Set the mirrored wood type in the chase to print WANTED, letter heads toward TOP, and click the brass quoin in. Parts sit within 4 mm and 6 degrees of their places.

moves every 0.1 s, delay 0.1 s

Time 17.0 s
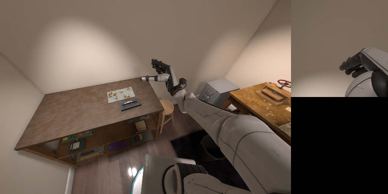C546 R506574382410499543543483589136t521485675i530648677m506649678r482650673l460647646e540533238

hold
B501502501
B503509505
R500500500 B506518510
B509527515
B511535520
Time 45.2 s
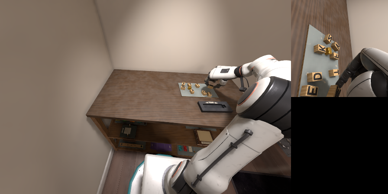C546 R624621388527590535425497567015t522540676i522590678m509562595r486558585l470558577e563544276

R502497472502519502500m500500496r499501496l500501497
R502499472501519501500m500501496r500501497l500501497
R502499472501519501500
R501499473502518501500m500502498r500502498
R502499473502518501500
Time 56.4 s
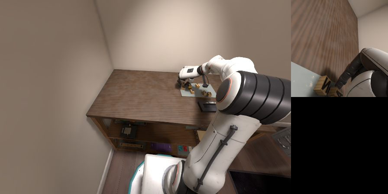C546 R579632410519590540410500544005t522547676i523585678m509561598r486557588l470557579e555545285

R500497499m500500496r500501496l500501497
R500493499m500500496r500501496l500501497
R499488498500501500500m500500496r499501496l500501497
R499482497500504500500m500501496r499501497l500501497
R499482495500508500500
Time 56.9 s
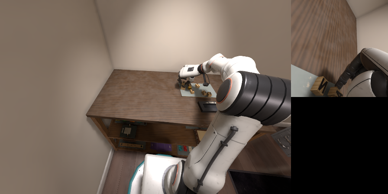C546 R579628410520590540411500546005t522547676i523585678m510562591r486558582l470558574e554544283

R499488493500514500500m500502498r500502498l500501499
R498494491500518500500
R497497490500519499500
R498498490500518499500r499502499
R497498491500519499500
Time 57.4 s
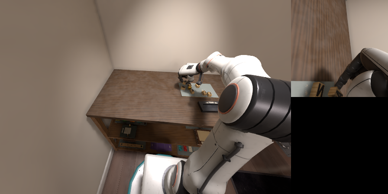C546 R579624405532590530432500574006t522547676i523585678m510564590r486561580l469559573e548540273

R498498491500519499500
R498499490500519499500
R499499490500518499500
R499499491500517499500
R498499492500517499500
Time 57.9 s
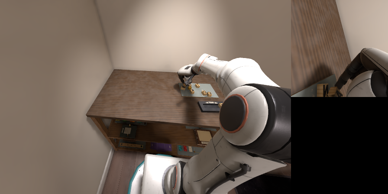C546 R579624400540590518458500591006t522547676i523585678m510564590r485561580l469559573e543538265

R498499492500517499500
R499499492500518499500
R499499492500518499500
R499500492500518499500
R500499492500519498500
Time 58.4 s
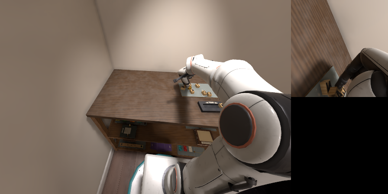C546 R578624396543590504491500600006t522547676i523585678m510564590r485561580l469559573e541538262

R501499491499519498500
R501498492499519499500
R501499492499519499500
R500500491499519498500
R500502491499519498500
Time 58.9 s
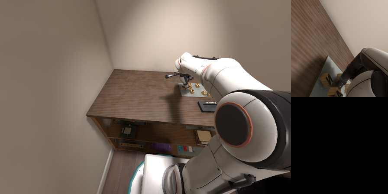C546 R578624390542590489526500596006t522547676i523585678m510564590r485561580l469559573e540538265

R501503491499519499500
R501506491499518499500
R501513494499512499500
R501518496499507499500
R501517497
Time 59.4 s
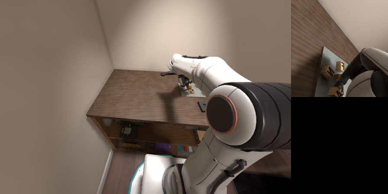C546 R578630387538590478551500586006t521547676i523585678m510564590r485561580l469559573e540539271

R500510498
R500504499499500500500
hold
hold
Rt502510498i501490497
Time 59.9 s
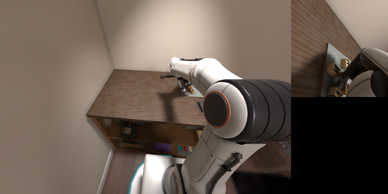C546 R578632386538589477551500586006t521547676i523585678m510564589r485561580l469559573e539540273

Rt501505499i500495499
Rt500500499i500501500
Rt500499500
Rt500498500i500501500
Rt500498500i500502500
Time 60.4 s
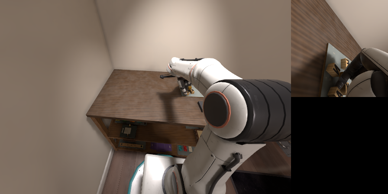C546 R578632386538589477551500586009t521545676i523587678m510564590r485561580l469559573e539540273

Rt500497500i500503500
Rt500491500i499510500m500501504r500500504l500500503
Rm499500507r500499506l501497507
Rm499498511r500497510l500498504
Rm500499506r500499505l501498507
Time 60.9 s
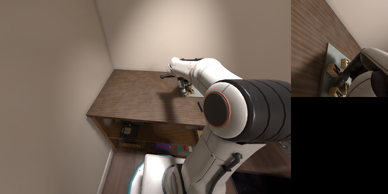C546 R578632386538589477551500586023t521536676i522597678m509563597r485559586l469557578e539540273

Rm500501505r500500503l501499506
Rm500500503r500500503l501498504
Rm500500503l501500502
Rm500500503l501500501
R500498499m500500503r500499502
R500496499
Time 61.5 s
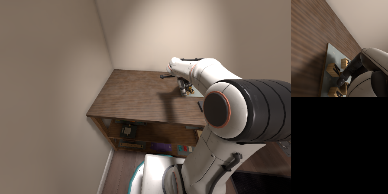C546 R578632386538589477551501586024t521535676i522598678m509562604r486558592l470556584e539540273

R500494499
R500492499
R500488499501499500500r500500501
R500482499500497500500
R501483498500492500500
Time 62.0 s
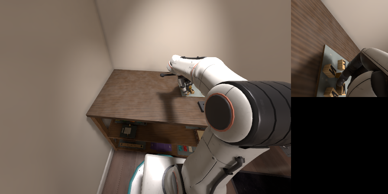C546 R578627386539590478549500587024t521535676i522598678m509562605r486557594l470556584e539539270

R501489497500486501500
R500495496500483501500
R500496496501482501500
R500498496501482501500
R501499496501482502500
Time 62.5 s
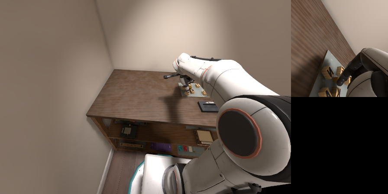C546 R578623386543590491520500598024t521535676i522598678m509562605r486557594l470556584e540538259

R501500496500481502500
R501500496500481502500
R501500496501482502500
R501500496501483502500
R501499497500483501500
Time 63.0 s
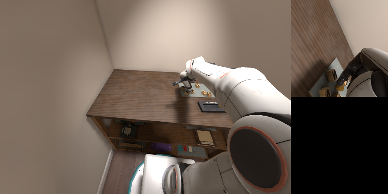C546 R578624385543590506485500599024t521535676i522598678m509562605r486557594l470556584e539537252

R501500497500484501500
R501500497500484502500
R502499497500484502500
R502499498500483502500
R501500497500482502500
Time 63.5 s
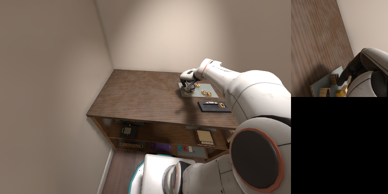C546 R578623384538590518456501590024t521535676i522598678m509562605r486557594l470556584e539537251

R501500497500482502500
R502500497499482502500
R502500498499482501500
R502500498499481501500
R502501498499482502500
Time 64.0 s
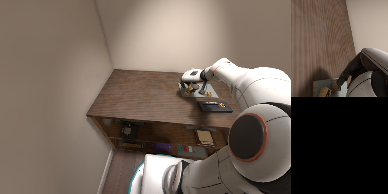C546 R578623384528591531425501566024t521535676i522598678m509562605r486557594l470556584e541537256

R502501498499484502500
R501501498499486501500
R501501498499490501500
R501501499499494501500
hold
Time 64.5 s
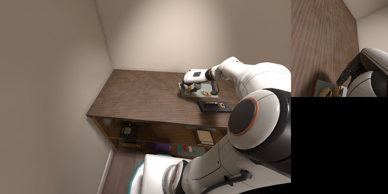C546 R578624384520591536413500550024t521535676i522598678m509562605r486557594l470556584e545538262

hold
hold
R500501499500501500500
R501504499500502500500
R502507499500504500500
R502510500500505500500
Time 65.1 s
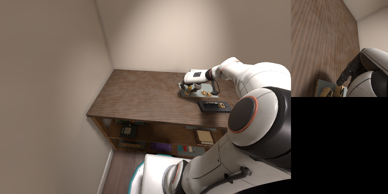C546 R579625383521591534415500552024t521535676i522598678m509562605r486557594l470556584e545538263

R501511500
R500512499
R500509499
R500505499
hold
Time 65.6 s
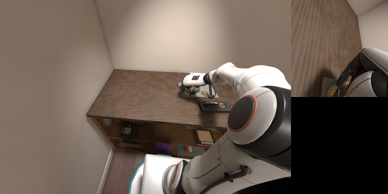C546 R579631384522591534417500555024t521535676i522598678m509562605r486557594l470556584e546538263

R500500499
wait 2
R501499500t500504501i500495500
hold
Rt500504500i500494500
Ri500498500
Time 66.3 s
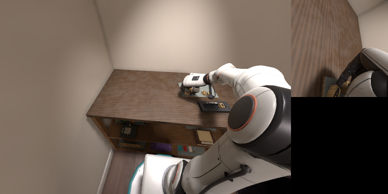C546 R580631384522591534417500555018t521539677i522594678m509562605r486557594l470556584e546538264

Rt500506499i500495499m500500499r500500499l500500499
R500499499t501510497i501490497m500500495r500500496l500500496
R500494499t501513497i501487496l501501496
R501488499500501500500m500500495r500500496l501501496
R505478496500504500500m500500496r500500496l501501496
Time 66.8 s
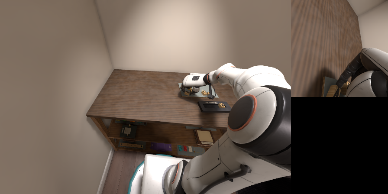C546 R580630383522591534417500555015t521541676i522591678m509562601r486557590l470556581e545538263

R510473492501507501500m500500496r500501496
R517478487501512502500m500500496r500501496l500501497
R522488483501516502500m500500496r500501496l500501497
R524495481502518502500m500500496r500501496l500501497
R525498479502519501500m500500496r500501496l500501497
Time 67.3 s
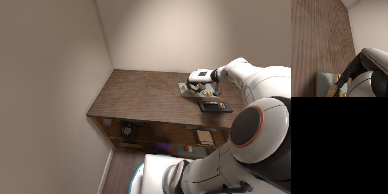C546 R588620377526592530430496571015t521541676i521591678m510563594r486558583l469558575e540537254

R524500480502518501500m500501496r499501497
R524500481502518501500
R525500481502519500500r499502499l500501499
R525500480502519500500
R524500480502518500500
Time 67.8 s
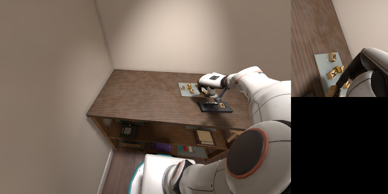C546 R602620366533591524459491591015t521541676i521591678m510564589r485560580l469560572e533538246

R524500481502518500500
R524500481502518499500
R524501481502518499500
R521503483501516499500
R518507486501514499500
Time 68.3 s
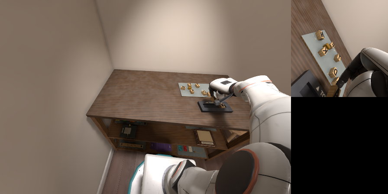C546 R615621355538591516492486599015t521541676i521591678m510564589r485561580l468560572e528539241

R512509491501509499500
R506510495500505499500
R503506498
hold
hold
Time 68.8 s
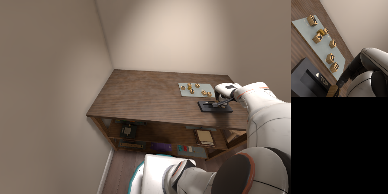C546 R620624351540591513504485599015t521541676i521591678m510564589r485561580l468560572e528539241

hold
hold
hold
R500501501
hold
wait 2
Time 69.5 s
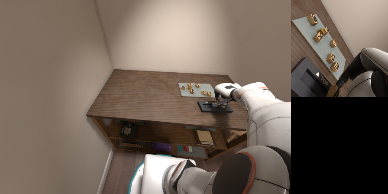C546 R620625352541591512503485599015t521541676i521591678m510564589r485561580l468560572e528539241

R500503500
R502506501500499499500
R505506501
R507503500501499499500
R508501499t500513497r500501499
R507501499502500500500
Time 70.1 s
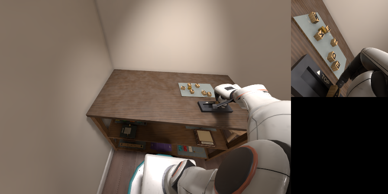C546 R622627352542590514502484599015t521541676i521591678m510564589r485561580l468560572e530538244

R504503499
R501506499
R501505498499500499500
R501502498497500499500
R500501500493500500500
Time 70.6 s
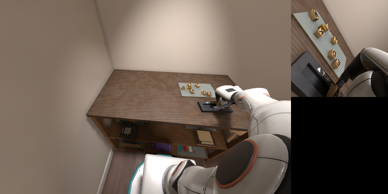C546 R623629352542590514502484599015t522541676i521591678m510564589r486561579l468560572e530538244

R500502503489500501500
R501503504488500500500
R501504504491500500500
R501503503495500500500
R501503501498500501500
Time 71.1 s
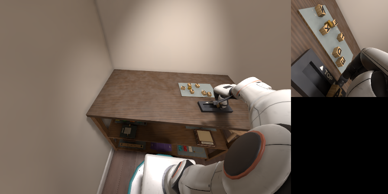C546 R623629352541591499502500600016t522540677i522590677m510564589r486561579l468560572e535538248

R501504500500500501500
hold
R501503501
Rt498513497i502490498
hold
R501502500
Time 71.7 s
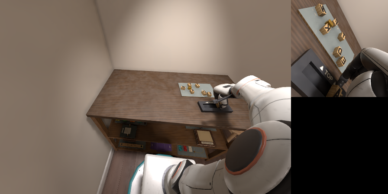C546 R623630353540592499502500600016t522540677i522590677m510564589r486561579l468560572e535538248

R500499500500500500500
R499498500499500501500
R500499500497501503500
R501499500497502503500
hold
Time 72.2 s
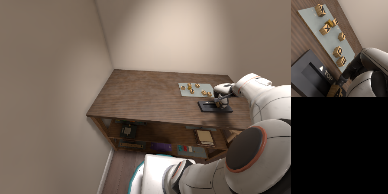C546 R623629352537593496504503600015t520541676i522591678m510564589r486561579l468560572e536537249

R500500499
hold
hold
R500499498501503501500
R500499497502506502500
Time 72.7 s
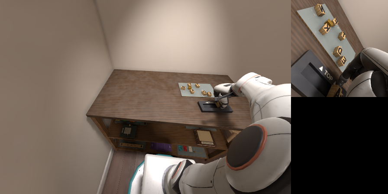C546 R623629352536593495506503600015t520541676i522591678m510564589r486561579l468560572e536538249

R500499498501505501500t502512497i501488497
R500500499499502500500
R500501500495500500500
R500501502491500500500
R500502502492500500500
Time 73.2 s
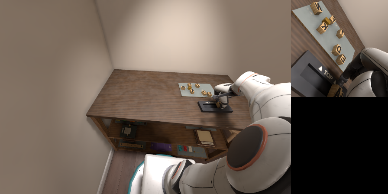C546 R623629352535593489510508599015t520542676i521592678m510564589r486561579l468560572e537537250

R500502501496500500500
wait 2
Rt502509498i501491498
Rt501503499i501497499
Rt500499500i500501500
Rt500499500i500501500
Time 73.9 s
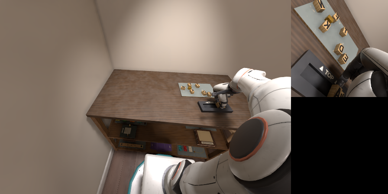C546 R623630352535593486510511599016t520541676i522593678m510564589r486561579l468560572e538537252

R500501500t500498500i500502500
Rt500498500i500503500
Rt500496500i500505500
Ri500506501
Rt500498500
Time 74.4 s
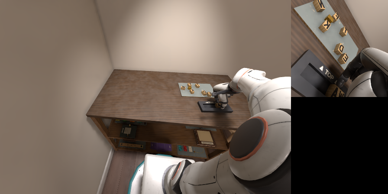C546 R623630352535593486510511599022t519536676i522595677m510564589r486561579l468560572e539537252

Ri499506501
hold
Ri499506501
R500500500i500505501r501500500l499500500
R500499500
R500497500
R500493500r499500500l501500500
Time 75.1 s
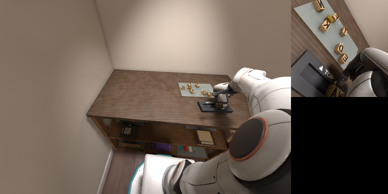C546 R623629352535593486510512599025t519536676i521601679m510564589r487561579l467560572e538537252

R500489500t501500500i500499500m500499503r499499502l501500502
R500486500i500497499m499499508r499499505l502496504
R500485500t501500500i500497499m499498510r500498505l502495506
R500490500t501500500m500499510r500497509l501499505
Ri500499500m500500503r500498507l501500504
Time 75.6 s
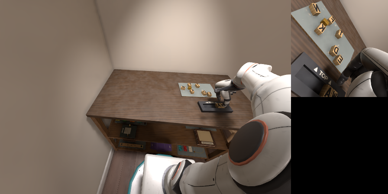C546 R623623352535593486510511599023t520536676i521599678m509561600r486558586l469556578e537537251

Rm500500503r500501505
Rm500500503r500500503l500500502
R499498500r500500503l500500502
R498496501500499500500i500499500m500501503l500500502
R497493502500498500500r500499501l501500502
